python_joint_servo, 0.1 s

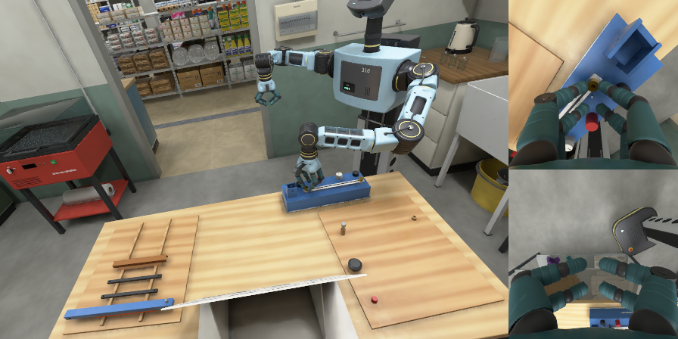R joints 95 87 -81 126 -81 101 70, 362 -341 234, 0 0 -100, -87 50 0, 13, tips 19 -15 109, 19 14 109, -19 15 109, -19 -15 109. L joints 65 25 -66 79 -115 98 -33, 538 120 95, 1 0 -100, 17 -99 0, 12, tips 19 14 131, 19 -15 131, -19 -14 130, -19 12 130. Torso joints 715. Base. Camera 1083 678 770, -39 -70 -60, -81 57 -14
right.servo_j([1.657, 1.516, -1.406, 2.194, -1.421, 1.768, 1.217])
right.gripper.move(0.013)
right.move_thumb(0.019, -0.015, 0.109)
right.move_index(0.019, 0.014, 0.109)
right.move_middle(-0.019, 0.015, 0.109)
right.move_ring(-0.019, -0.015, 0.109)
left.servo_j([1.143, 0.431, -1.147, 1.377, -2.008, 1.705, -0.571])
left.gripper.move(0.012)
left.move_thumb(0.019, 0.014, 0.131)
left.move_index(0.019, -0.015, 0.131)
left.move_middle(-0.019, -0.014, 0.130)
left.move_ring(-0.019, 0.012, 0.130)
torso.move(0.715)
base.move(0.000, 0.000, 0.000)

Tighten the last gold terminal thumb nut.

right.gripper.move(0.012)
right.move_thumb(0.019, -0.014, 0.109)
right.move_middle(-0.019, 0.014, 0.108)
right.move_ring(-0.019, -0.014, 0.108)
left.servo_j([1.173, 0.474, -1.190, 1.383, -1.959, 1.674, -1.255])
left.gripper.move(0.000)
left.move_thumb(0.019, 0.005, 0.127)
left.move_index(0.019, 0.000, 0.125)
left.move_middle(-0.019, -0.001, 0.124)
left.move_ring(-0.019, -0.001, 0.124)
